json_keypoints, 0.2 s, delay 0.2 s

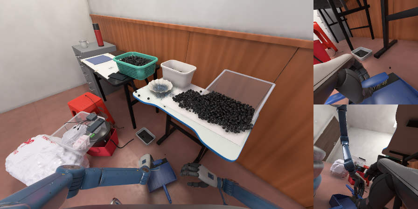R 443 -206 222, 14 78 -61, 40 52 76, 80, tips 21 16 176, 30 117 178, 6 117 178, -18 118 172, -39 121 155. L 616 37 67, 20 -31 -93, -93 -35 -9, 30, tips 21 -37 177, 29 -88 178, 5 -88 178, -18 -87 173, -40 -86 155. Head 0 40. Camera 139 -2 1160, 76 0 -65, 0 -100 0
{"right": {"points": [426.4, -299.7, 295.3, 423.4, -232.1, 184.3, 463.1, -180.1, 259.9], "thumb": [21.4, 15.6, 176.3], "index": [30.2, 116.6, 177.9], "middle": [5.8, 117.2, 177.9], "ring": [-17.5, 118.0, 172.4], "little": [-39.0, 121.1, 155.2]}, "left": {"points": [592.3, 74.6, 178.8, 593.2, 28.8, 65.2, 639.6, 46.1, 69.5], "thumb": [21.0, -37.2, 176.6], "index": [29.0, -88.5, 178.0], "middle": [5.4, -88.0, 178.0], "ring": [-17.9, -86.9, 172.6], "little": [-39.5, -85.5, 154.9]}, "head": [0.000, 0.699]}

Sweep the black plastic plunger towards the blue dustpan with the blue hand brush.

{"right": {"points": [426.5, -299.7, 295.3, 423.5, -232.2, 184.3, 463.2, -180.2, 259.9], "thumb": [21.5, 15.5, 176.5], "index": [30.2, 116.2, 178.0], "middle": [5.8, 117.4, 178.0], "ring": [-17.5, 118.2, 172.5], "little": [-39.0, 120.4, 155.2]}, "left": {"points": [567.6, 64.9, 179.2, 564.8, 20.1, 66.5, 599.2, 25.0, 69.1], "thumb": [19.6, -71.2, 165.6], "index": [28.5, -68.7, 171.2], "middle": [6.0, -80.2, 175.1], "ring": [-17.3, -82.5, 171.4], "little": [-39.2, -84.4, 155.0]}}
